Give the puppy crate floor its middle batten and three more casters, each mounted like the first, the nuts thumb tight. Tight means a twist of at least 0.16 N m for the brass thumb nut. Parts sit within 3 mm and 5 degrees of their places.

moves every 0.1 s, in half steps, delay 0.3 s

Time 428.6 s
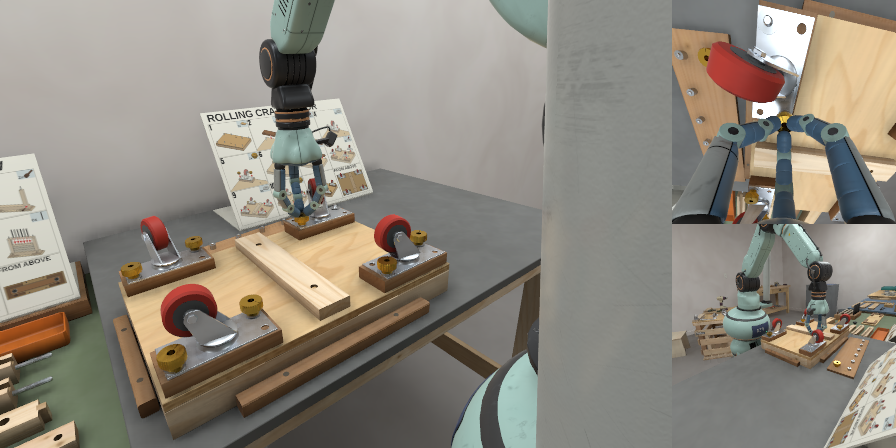C522 R481559416500600500516500401009t500487647i511505646m489506646e514440360

R500510500500620500500i499502501m499499501
R500510500500620500500
R499510502500620500500i499503501
R499510502500620500500m498499501
R501510503500622500500
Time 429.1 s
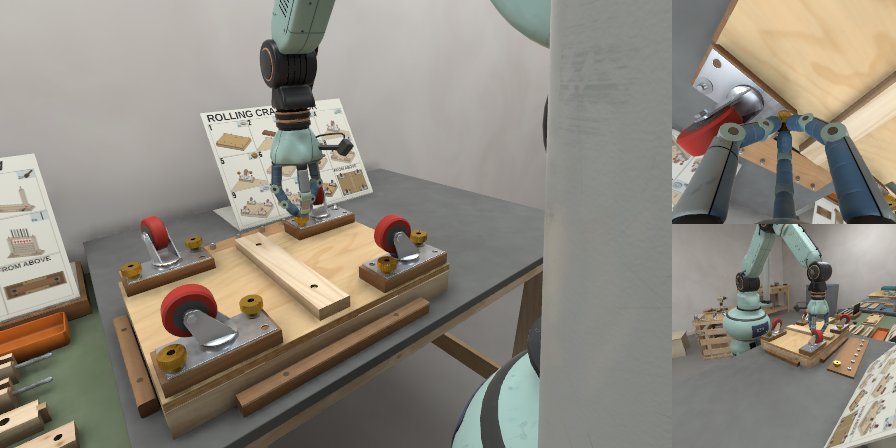C522 R481559416500600500419500441009t500487647i511505646m490507646e514439360

R501510503500620500500i499504501
R501510503499620502500i499504502
R501510503499620502500m497500502
R502510501498622499500i499505502
R502510501498620499500
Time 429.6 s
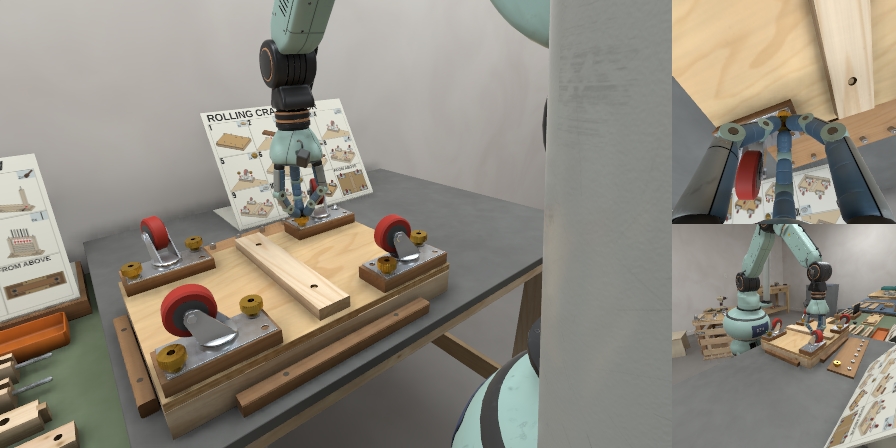C522 R480559416500600501407500537009t500487647i512505646m490506646e514439360

R502510501498620499500
R502510501498620499500i499506502
R502510501500620500500i499506501
R502510501500620500500i499507501m497501502
R502512501498620499500
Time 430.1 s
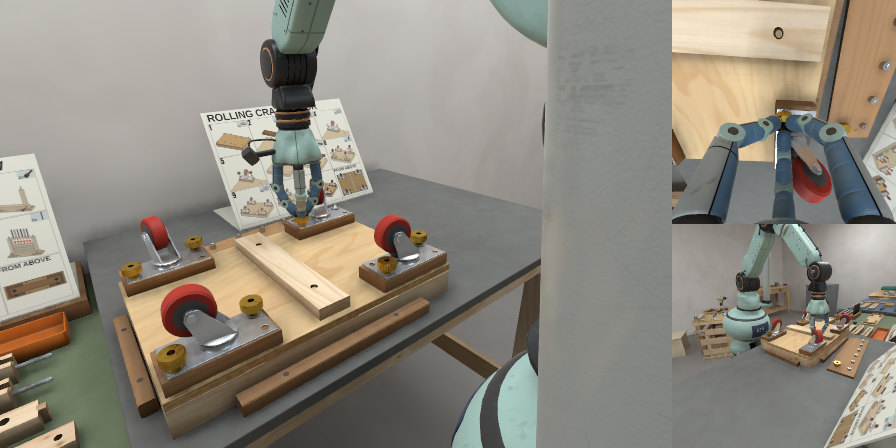C522 R480559416499600500504500600008t500487647i511505647m490506646e514439360

R502510501498620499500m496501502
R500510500498622499500i502505502m496502502
R500510500500620500500
R500510500500622500500i503503502
R500510500500618500500
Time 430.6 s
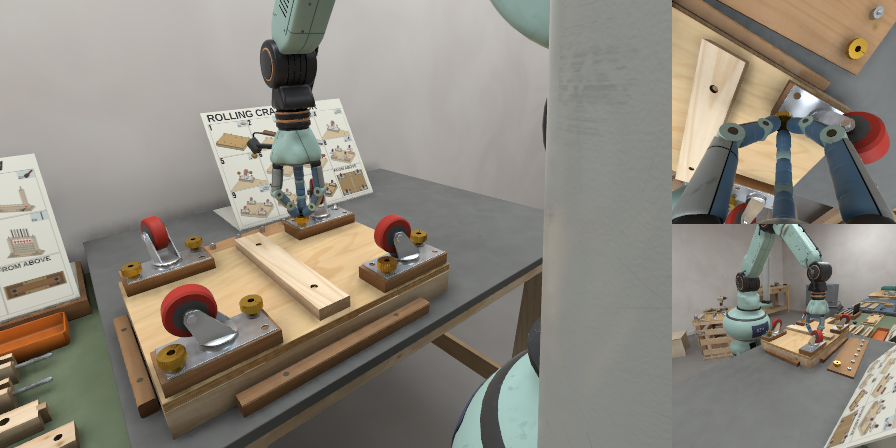C522 R480559416500600500592500540008t500487647i509508646m490506647e514440360

R502512501500620500500i504502502
R500512500500614500500i505502502m496501502
R500510500500568500500
R500510500498524499500i506502502
Ri506501502m495501502
